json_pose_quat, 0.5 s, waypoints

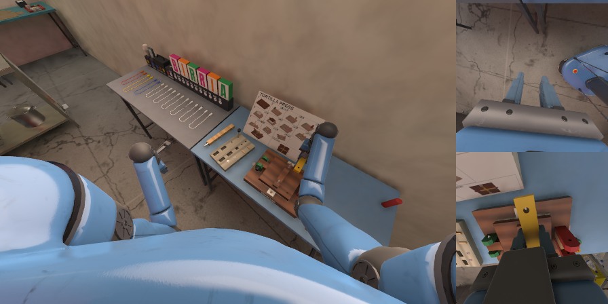R 560 -322 171, 0 0 -100, -47 -88 0, 29. L 382 382 198, 21 11 -97, -58 -79 -22, 34. Base. Camera 99 11 870, 53 8 -84, 16 -99 0
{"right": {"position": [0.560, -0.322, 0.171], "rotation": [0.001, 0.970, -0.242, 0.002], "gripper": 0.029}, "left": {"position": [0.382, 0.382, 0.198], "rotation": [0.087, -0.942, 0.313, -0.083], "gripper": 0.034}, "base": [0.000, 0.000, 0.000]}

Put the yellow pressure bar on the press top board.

{"right": {"gripper": 0.000}, "base": [0.001, 0.120, -0.101]}
